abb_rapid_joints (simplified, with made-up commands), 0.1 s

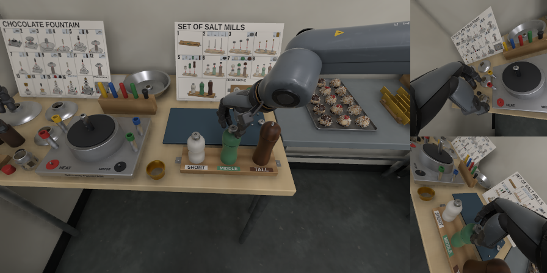R joints 112 77 -107 119 -92 39 -144, 486 -72 1022, 1 0 -100, 84 54 1, 31, tips 16 23 124, 26 71 125, 6 70 124, -13 40 67. L joints 55 134 -57 117 -81 53 -142, 444 445 1106, 0 1 -100, -89 -46 0, 56, tips 17 -10 124, 27 -83 125, 6 -83 124, -13 -40 66. Torso joints 642. Base. Head 0 49. Camera 129 0 1394, 66 0 -75, 0 -100 0
T_ROB_R: MoveAbsJ [111.7,77.0,-107.0,119.4,-92.4,39.2,-143.8], v10, fine, tool0;
T_ROB_R: g_MoveTo 31.3;
T_ROB_R: Set_thumb [16.3,22.7,123.5];
T_ROB_R: Set_index [25.7,70.8,124.7];
T_ROB_R: Set_middle [5.6,70.3,124.2];
T_ROB_R: Set_ring [-13.1,40.1,66.8];
T_ROB_L: MoveAbsJ [55.4,134.1,-56.6,117.2,-81.3,52.8,-141.6], v10, fine, tool0;
T_ROB_L: g_MoveTo 55.6;
T_ROB_L: Set_thumb [16.6,-10.5,123.7];
T_ROB_L: Set_index [26.8,-82.5,124.8];
T_ROB_L: Set_middle [5.6,-82.6,124.3];
T_ROB_L: Set_ring [-13.1,-39.9,66.2];
Set_torso [641.6];
Set_base [0.0,0.0,0.0];
Set_head [0.0,48.7];

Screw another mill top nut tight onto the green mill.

T_ROB_R: MoveAbsJ [111.4,77.1,-106.9,119.2,-91.8,39.1,-144.3], v20, fine, tool0;
T_ROB_R: g_MoveTo 31.5;
T_ROB_R: Set_thumb [16.5,23.0,123.5];
T_ROB_R: Set_index [26.1,70.8,124.7];
T_ROB_R: Set_ring [-13.1,40.2,66.6];
T_ROB_L: MoveAbsJ [55.4,134.0,-56.5,117.2,-81.4,52.9,-141.6], v10, fine, tool0;
T_ROB_L: g_MoveTo 55.8;
T_ROB_L: Set_thumb [16.6,-10.1,123.7];
T_ROB_L: Set_index [27.2,-82.0,124.7];
T_ROB_L: Set_middle [5.6,-83.3,124.4];
T_ROB_L: Set_ring [-13.3,-40.3,65.7];
Set_base [0.0,0.1,0.0];
